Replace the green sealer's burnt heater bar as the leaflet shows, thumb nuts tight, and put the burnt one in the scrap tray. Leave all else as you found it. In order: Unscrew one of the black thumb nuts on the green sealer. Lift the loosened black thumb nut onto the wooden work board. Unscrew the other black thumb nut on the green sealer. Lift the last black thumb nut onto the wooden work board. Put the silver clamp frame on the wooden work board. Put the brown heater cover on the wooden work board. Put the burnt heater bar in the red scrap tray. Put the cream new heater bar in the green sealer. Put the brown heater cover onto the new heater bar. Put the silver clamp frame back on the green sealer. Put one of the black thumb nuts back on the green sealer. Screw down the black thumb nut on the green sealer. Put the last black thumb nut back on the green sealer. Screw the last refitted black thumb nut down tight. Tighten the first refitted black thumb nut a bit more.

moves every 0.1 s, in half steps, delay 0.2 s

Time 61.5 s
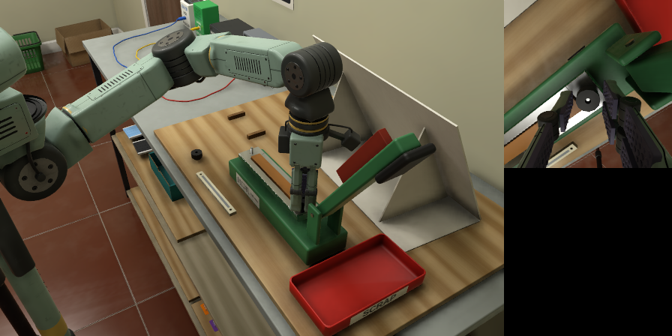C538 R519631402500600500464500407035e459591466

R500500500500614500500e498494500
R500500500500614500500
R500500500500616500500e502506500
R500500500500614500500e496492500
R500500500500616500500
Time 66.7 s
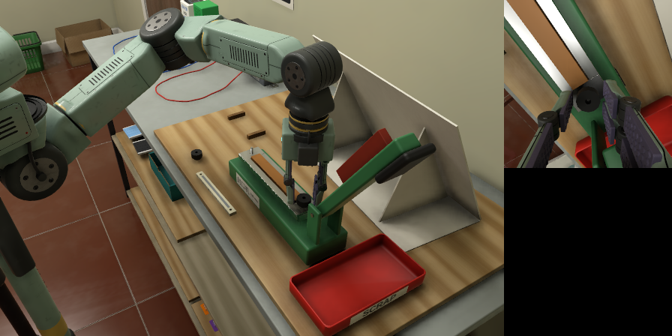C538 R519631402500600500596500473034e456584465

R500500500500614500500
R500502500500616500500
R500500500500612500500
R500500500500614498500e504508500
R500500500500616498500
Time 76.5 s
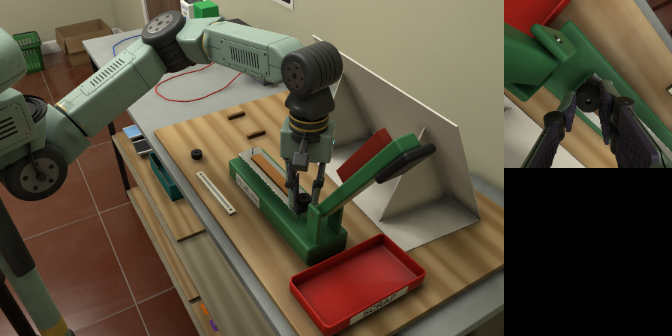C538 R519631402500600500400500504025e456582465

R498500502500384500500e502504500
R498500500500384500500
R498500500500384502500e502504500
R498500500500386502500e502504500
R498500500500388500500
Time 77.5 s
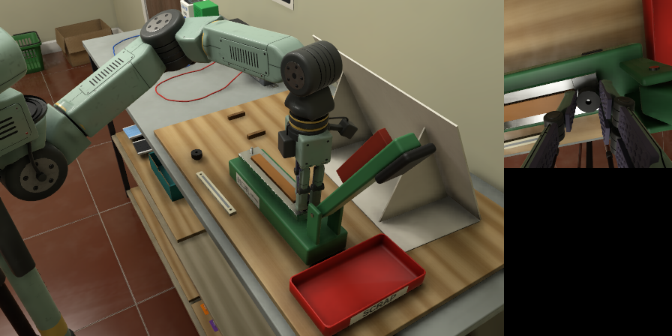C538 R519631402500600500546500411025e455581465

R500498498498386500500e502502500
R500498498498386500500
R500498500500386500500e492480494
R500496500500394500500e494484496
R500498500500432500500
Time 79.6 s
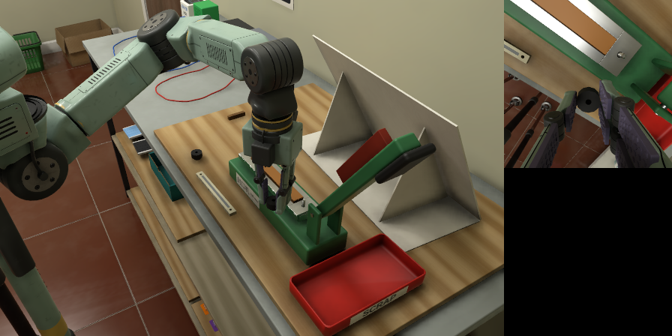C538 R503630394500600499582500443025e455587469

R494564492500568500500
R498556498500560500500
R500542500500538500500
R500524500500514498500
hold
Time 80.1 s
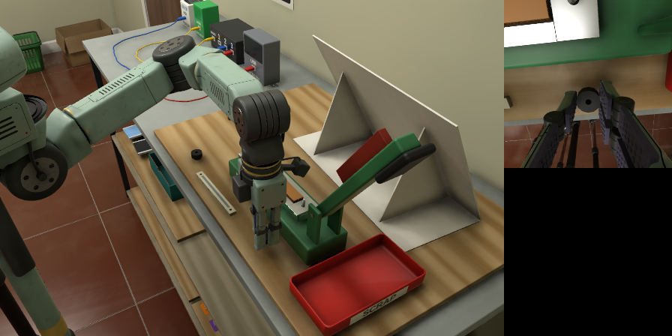C538 R500646391499600500532500405025e458599470

hold
hold
R500500500500500500512
hold
hold
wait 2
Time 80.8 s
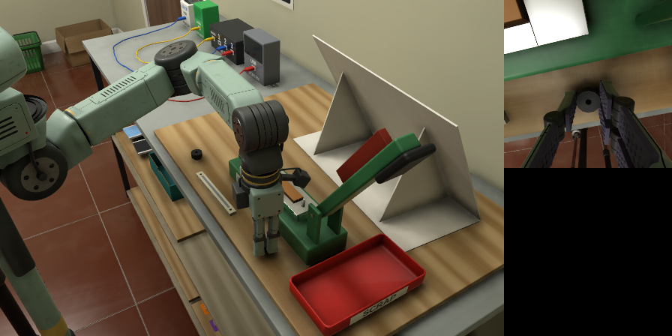C538 R500648391500600500529500404025e458599470

hold
hold
hold
R500494500
R500482500
R500462504500514500500
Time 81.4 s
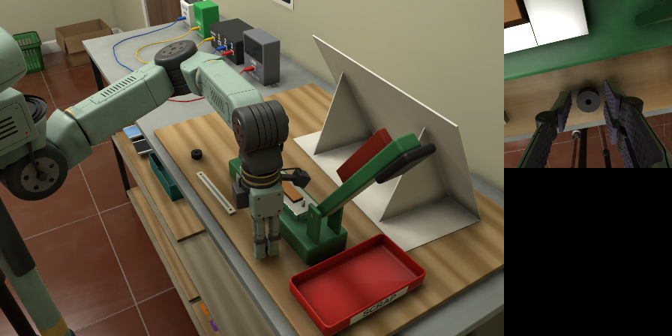C538 R500648391500600500529500404037e458599470

R496440508500538500500e490470500
R493430520500556498525e476456509
R489432538500560496500
R496442560500568496500e455474533
R509452582502582498500e451488540
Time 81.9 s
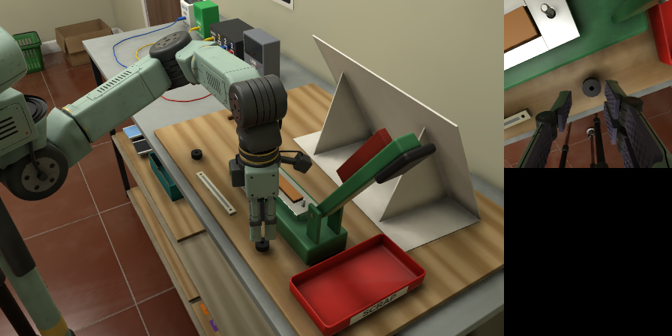C538 R499635394501600500501500400040e454591472

R521468591502592500500
R531488593502596504500e473516529
R537506585504588504500e473496521
R532514567504570502500e476484513
R524516547502548502500e484494509
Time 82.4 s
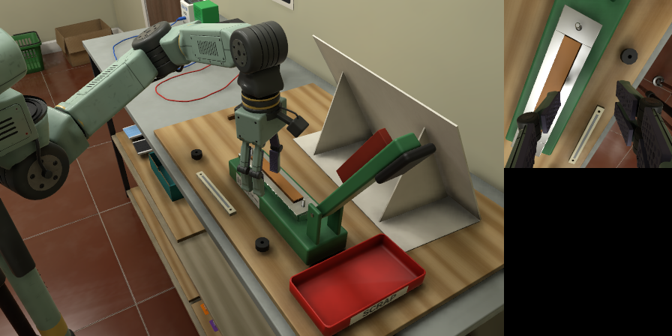C538 R503626416501600499431500428062e444591481

R511510522502524500500
hold
hold
hold
R500518500
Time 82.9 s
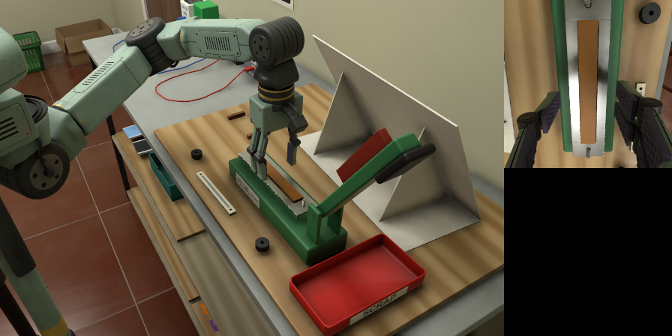C538 R507629424500600500413500451063e442591482

R500532500500498500500
R500536500
R500528500500500500482
R500518500
R500508500
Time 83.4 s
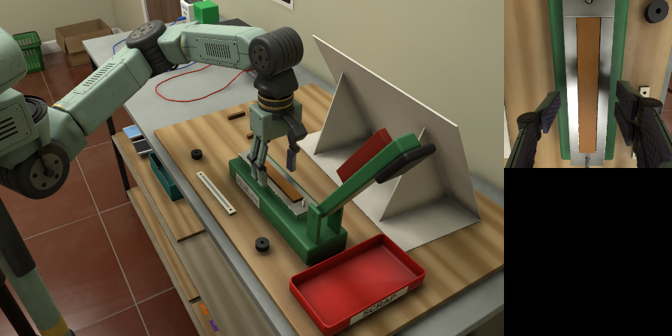C538 R507634424500600500413500450063e442594483

R500502500
hold
hold
hold
hold
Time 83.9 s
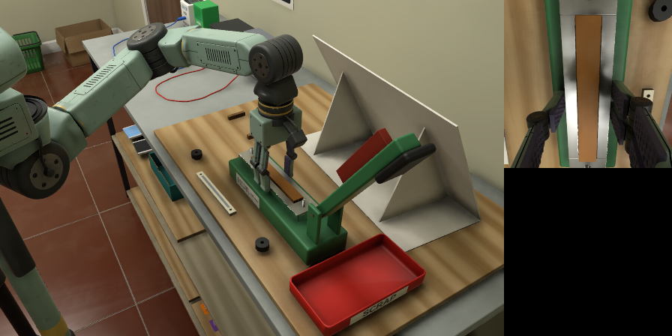C538 R507636424500600500413500450050e442594483

R500478500
R498454502
R490444512500498500500
R481450527
R468462555498498500500e445476526
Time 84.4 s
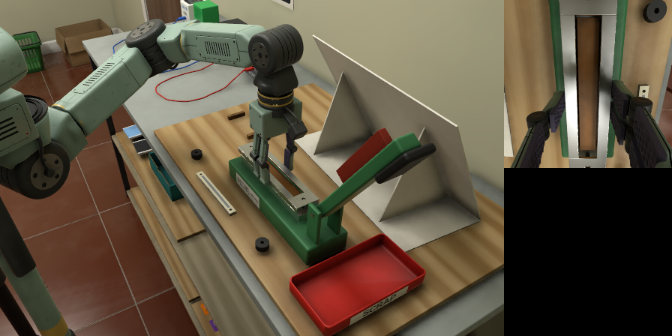C538 R506629424500600500413500450050e441591483

R454472578498498500500e417472537
R447482592498498500500e407490543
R447492596498502500500e413512541
R447500600498504500500e407506535
R447504602498504502500e403492525
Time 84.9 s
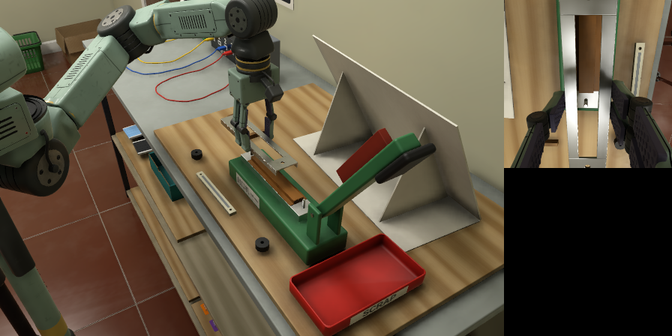C538 R495622444501600498414500449050e421588492

R447508602
R451514598500502500500e414504515
R453528594e416500509
R455542586502500502500e426510508
R462566571504498502500
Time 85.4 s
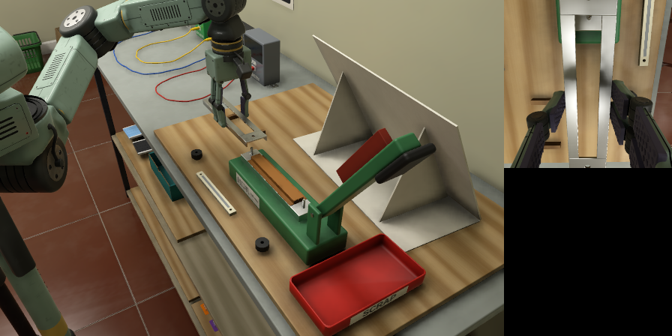C538 R481626470501600497412499452050e397588497

R472584555506498502500
R481586533
R491576516
R496550506
R500526502
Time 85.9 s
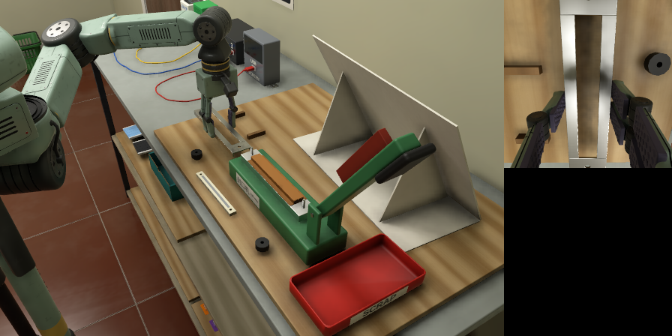C538 R475646483500600500413500451050e387598500

hold
hold
R500500498500500500512
hold
R500500500
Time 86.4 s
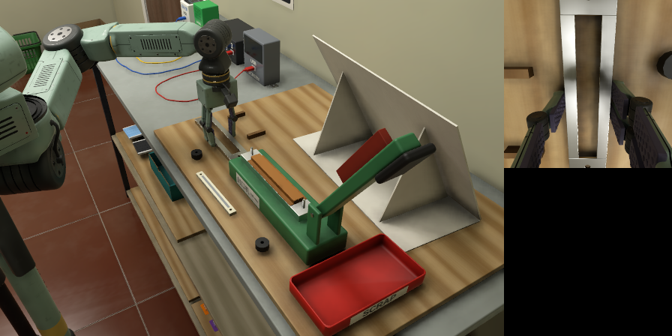C538 R475650483500600500413500451051e387599500

hold
R500498500
R500488500
R502474498
R508458486
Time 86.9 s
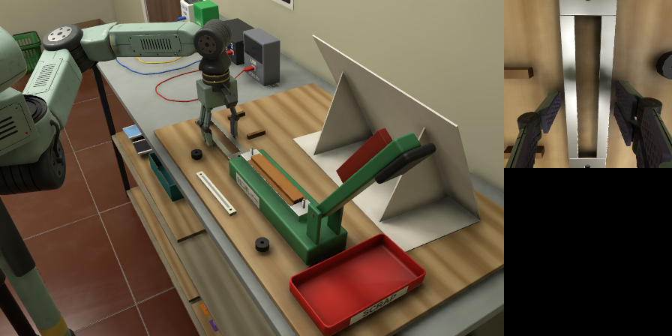C538 R475649483500600500413500451062e387599500

R515448469500500500472
R528444445498500502500
R539450423
R545458410
R549464406
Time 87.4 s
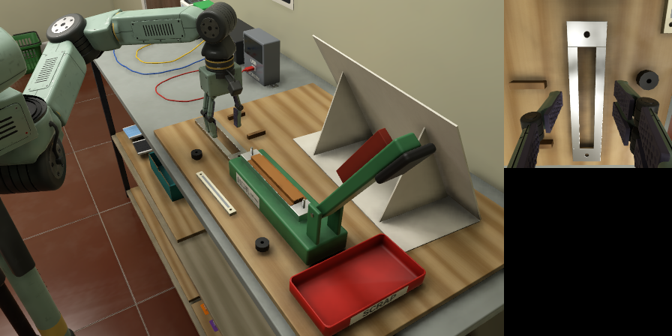C538 R480636472499600499413499451051e396591498

R551468406
R553470404498502498500
R553476402
R555482402500500498500
R555490404502498498500
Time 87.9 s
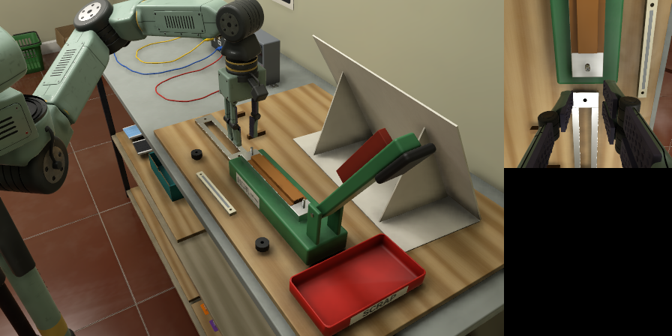C538 R494628447499600499413499452034e417583491

R553496408
R545500420e573498460
R536502439e563522474
R519502467e540526489
hold
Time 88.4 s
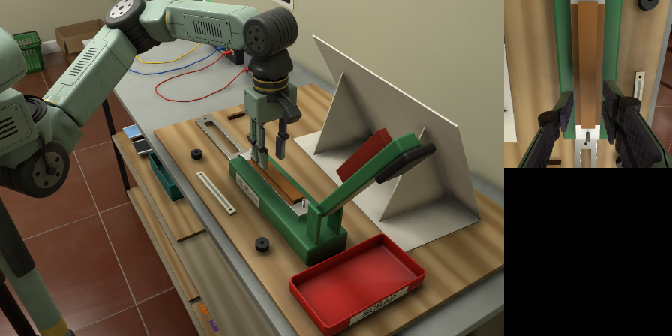C538 R506626425500600500413500451034e437581481

R500500500
hold
R500502500
R500516500
R500530500500498500500
R500536500
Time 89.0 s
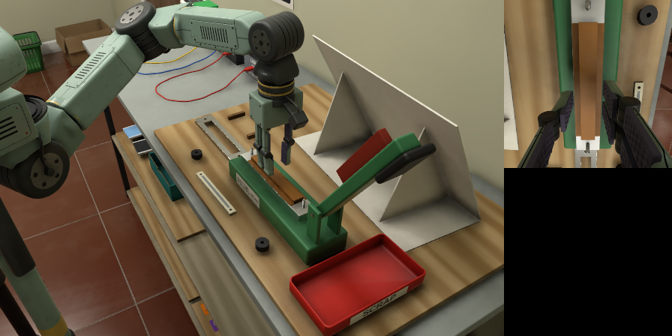C538 R507627424500600500413500451034e439583481

R500530500500500500484
R500518500
R500508500
hold
hold
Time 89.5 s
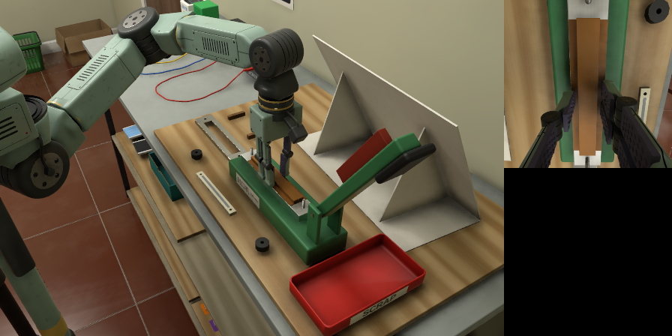C538 R507634423500600500413500450022e439586482

R500490500
R500478502
R502468510
R509468522500498500500
R517476543500496500500
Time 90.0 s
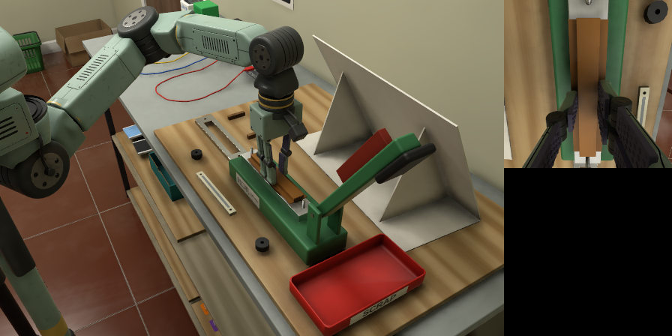C538 R507631424500600500413500450022e438584481

R524486565
R529502581
R531518587
R527534587500500500500
R519546581500502500500
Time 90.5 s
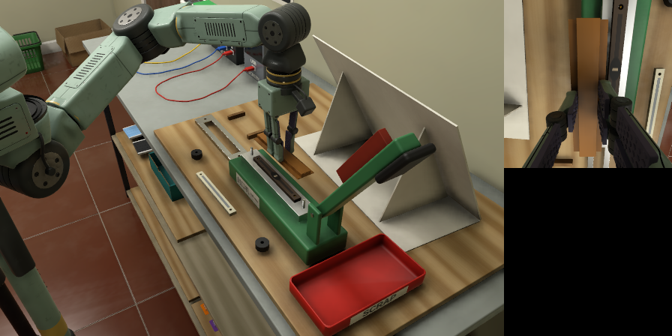C538 R513628439500600499414499449022e436586484

R508558572
R500566558502502498500
R495566542
R495560526502502500500
R498542510
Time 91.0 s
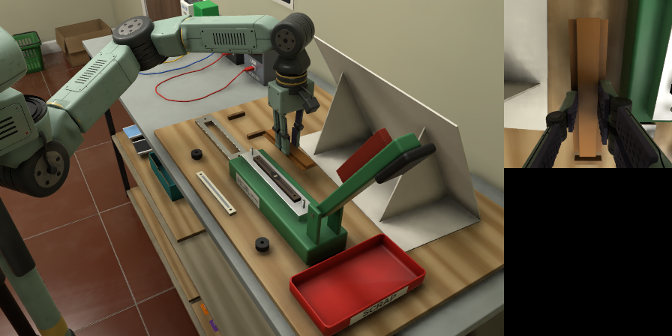C538 R516642458500600499413500450022e431595490

R500522502
hold
hold
R500500500
hold
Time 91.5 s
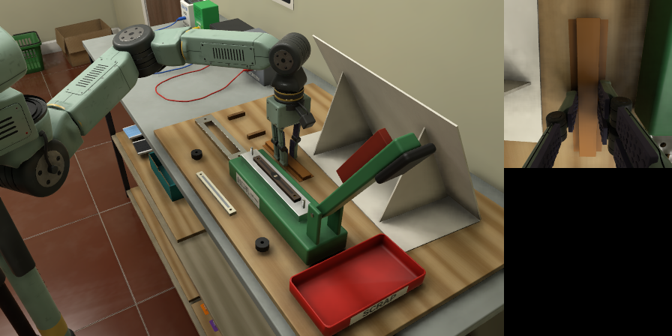C538 R515649460500600500413500451022e431597491

R500500500500500500512
hold
hold
hold
R500498500
R500490500
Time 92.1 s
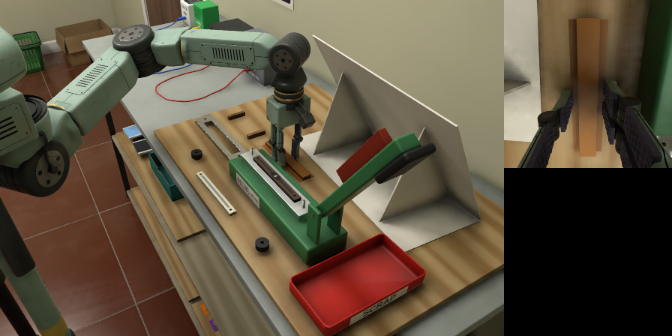C538 R515649460500600500413500451034e431597491

R500478498
R502462488502500500500
R501450474504500502494
R502444450504500504500
R504442426504500504500
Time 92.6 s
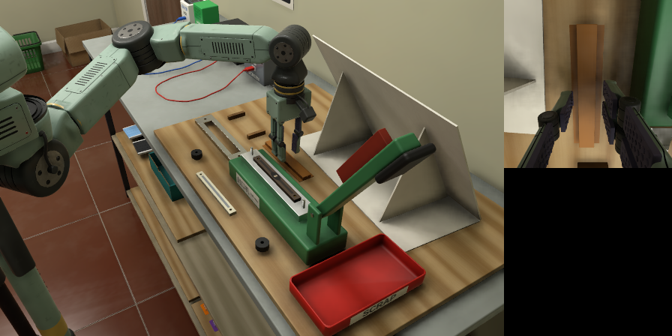C538 R515642457500600501413500451033e432593489

R503448412506500504500
R501456408508500506500
R499462404508500506500
R497470404508500504500
R495480402506500504500
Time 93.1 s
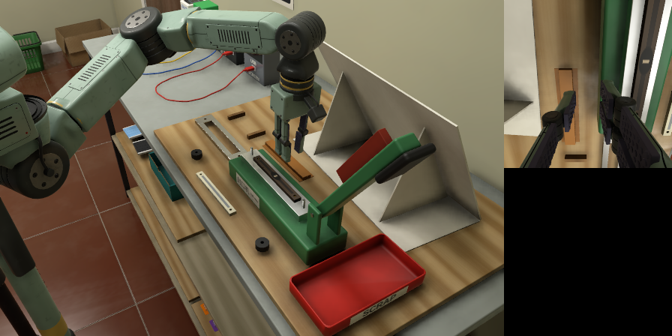C538 R516629435495600507413499451028e443583478

R493488400506500504500
R493496416506500502500
R494500436504500502500
R497500468
hold
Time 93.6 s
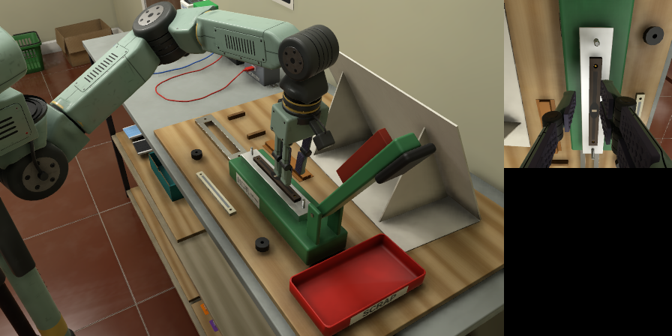C538 R514626413493599513413501451028e453578466

hold
R500500500
hold
R502510498
R502524496
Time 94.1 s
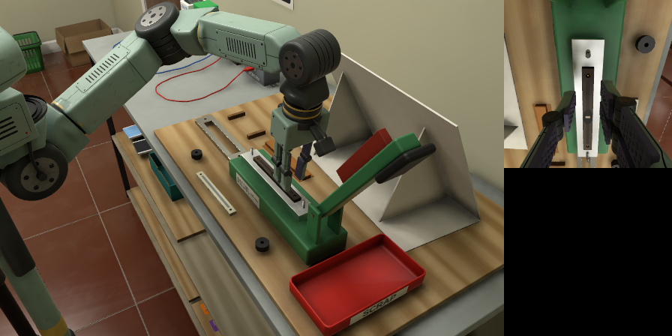C538 R514626411493599513413500450028e453578465

R504534496
R502532498
R500524500500500500484
R500512500
R500504500
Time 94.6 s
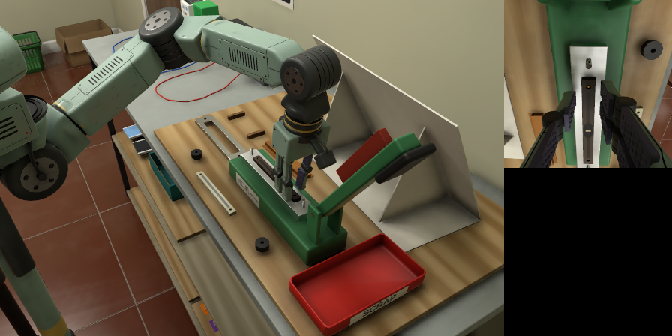C538 R514633411493599513413500451028e455581465

hold
hold
hold
hold
R500490500
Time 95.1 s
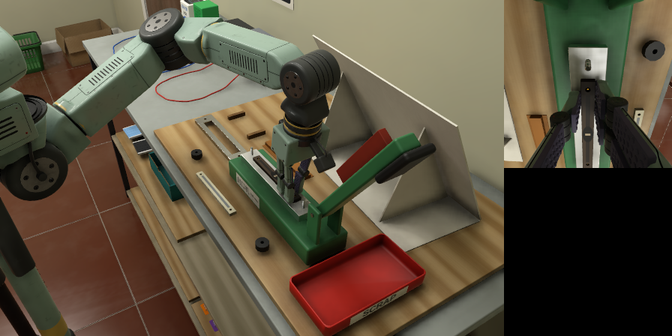C538 R514634411493599513413500451016e455581466

R500480498
R496468488500510500500
R489464472500522500500
R480468443500536500500
R471476417500546500500
R465486401500550500500
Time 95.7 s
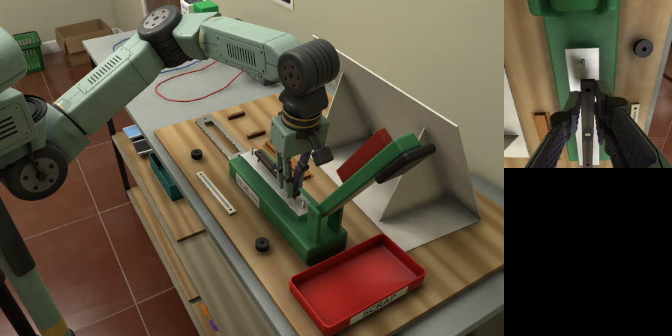C538 R513627407494599513408500460016e455578463

R465494399500550500500
R465500395500552500500
R465504395500552498500
R469506397498552498500
R470508393498554500500
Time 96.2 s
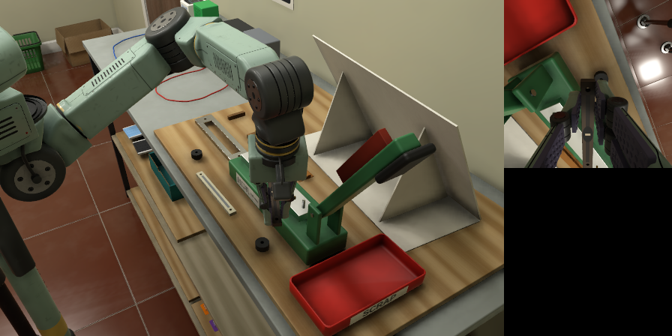C538 R504625380501599515400501505016e463577449

R483512397498550502500
R495516406498546502500
R514522428498542502500
R532524453498536502500
R551526480498534502500
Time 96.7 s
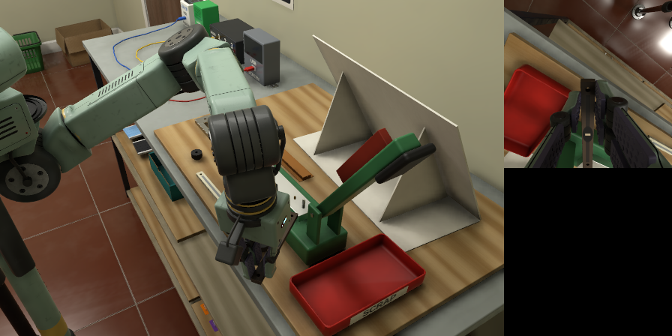C538 R499628354507599512413500549016e472581432

R566526504500536500500
R579526531500540498500
R582526547502544496500
R572526550502540496500
R555524540502532496500
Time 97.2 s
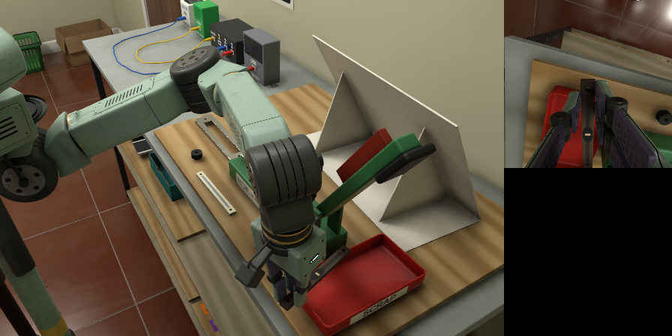C538 R515635354509599509435499576016e475588431

R531516523500518498500
R512506510
hold
hold
R494512498
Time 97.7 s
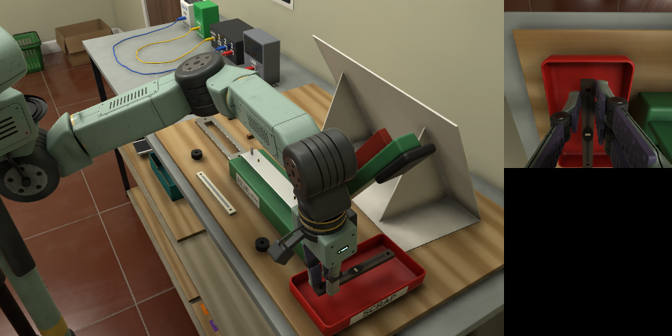C538 R525639360513599507451500587016e475591435

R490524494
R492532496
R498532498
R500530500
R500526500
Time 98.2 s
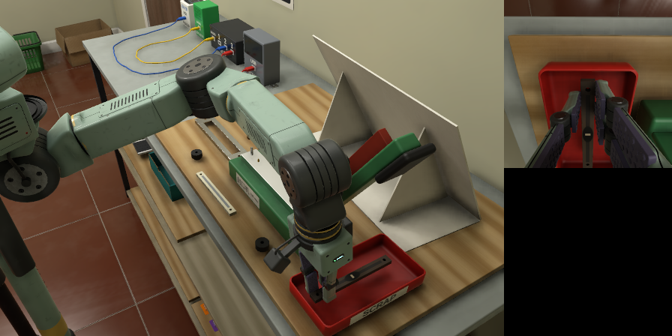C538 R524644360513599507450500587016e476594435

hold
R500506500
R500500500
hold
R500500500500500500512
hold
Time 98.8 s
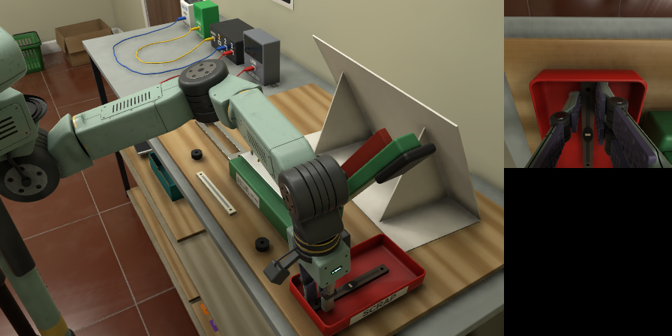C538 R524648360513599507450500587016e476595436

hold
hold
hold
R500492500
R498480502500498500500
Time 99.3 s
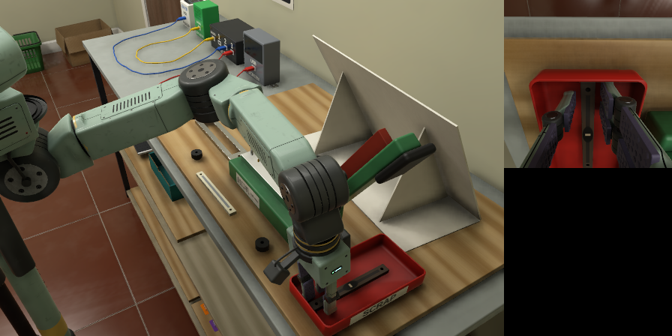C538 R524648360513599507450500587028e476595436

R492466510500486500500
R483460523498474502500
R463460545496460502500
R448466566496450502500
R439476578496444504500e462486577
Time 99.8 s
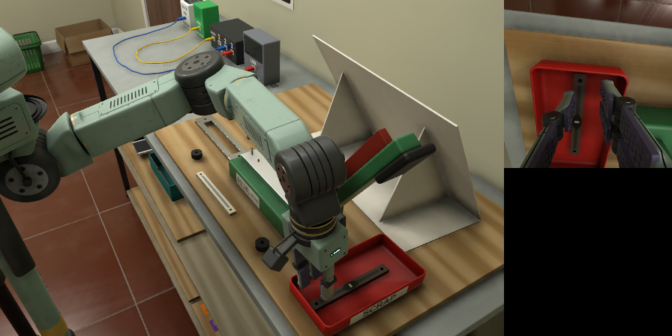C538 R520640364511599508436501577028e473591440

R435486584496442504500e457492581
R437498586496444504500
R437504588496446504500
R437510588496446504500
R437514590496446504500
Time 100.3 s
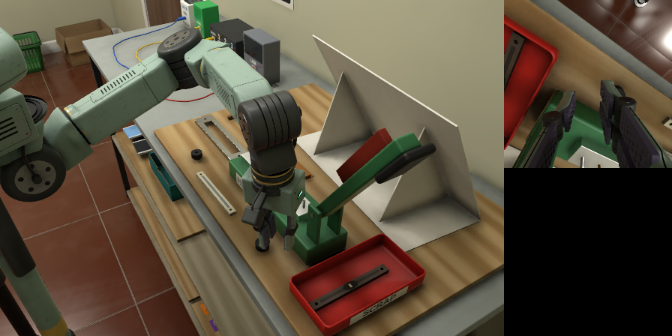C538 R503637386505600508407502537028e461588462

R441514588496448502500
R441514588494448502500
R441512590494446502500
R443510592494448502500
R447508594496448502500
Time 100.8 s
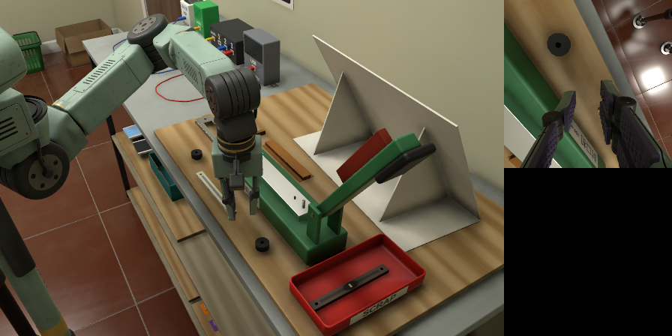C538 R487640409501600504401502489028e439589483

R451506590496448502500
R458504575496456500500
R468502559498466500500
R481502533500482500500
R494502512500494502500
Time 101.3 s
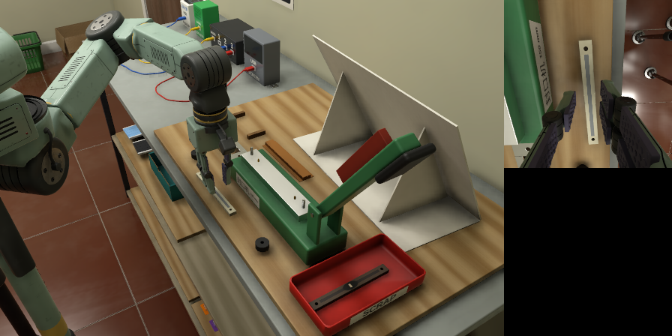C538 R475642430501600500414501450028e413591495

hold
hold
R500518496500500500500
R500536492
R500538494
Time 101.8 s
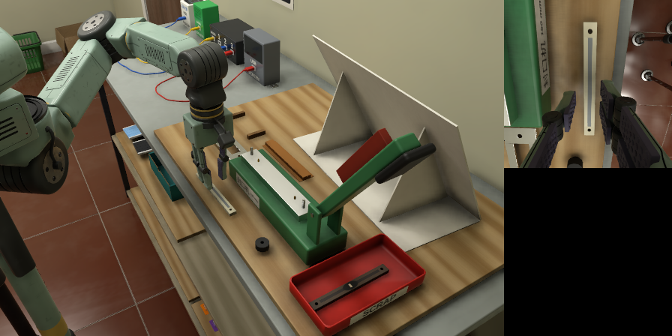C538 R475643432500600500415500447028e412592496

R500530498500500500484
R500518500
hold
hold
R500500500
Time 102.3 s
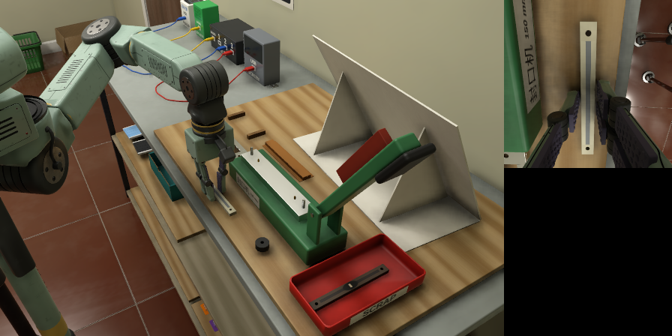C538 R475650431500600500415500447016e412594496

hold
hold
R500494500
R502484500
R510458494e516486491
R524434485500504502500
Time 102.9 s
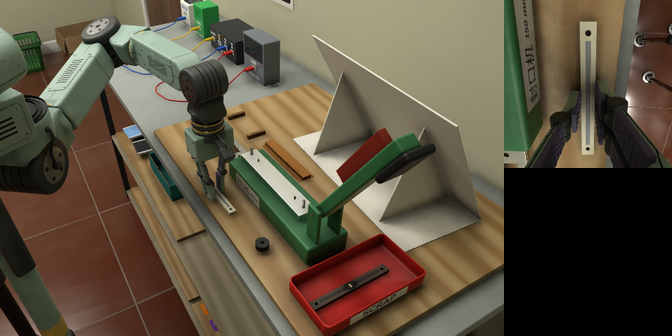C538 R475648431500600500415500447016e412594496

R545420477500506502500
R563422472500504502500
R579432473500502500500
R589446481500500496500
R590470489
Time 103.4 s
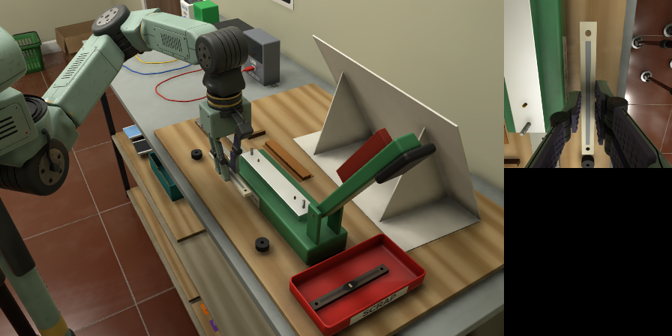C538 R488630425498600500413498450016e426585489

R582494493
R564516498
R544530501502502498500
R520532501
R506524500
